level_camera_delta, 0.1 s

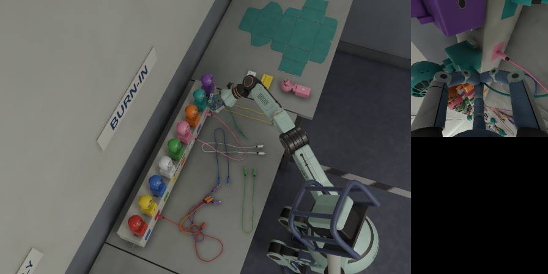R -49 1746 1113, -80 59 -11, 50 55 -67, 1, tips 0 -7 130, 9 4 133, -9 4 133. Base. Camera 1868, -4 88 47, 100 4 0

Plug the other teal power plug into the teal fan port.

R500500500500500500518t500487503i508506499m492506499
